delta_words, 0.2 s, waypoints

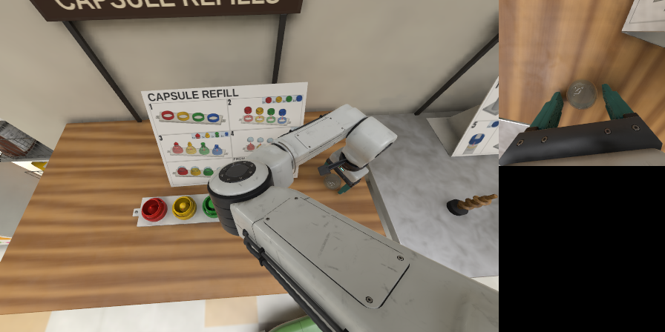R 276 588 262, 0 100 0, -53 0 85, 74. Base. Head -15 62. Camera 608, 0 88 47, 100 0 0

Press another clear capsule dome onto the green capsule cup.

R down 4 tipaway 0 close 30 B500500500 E500499
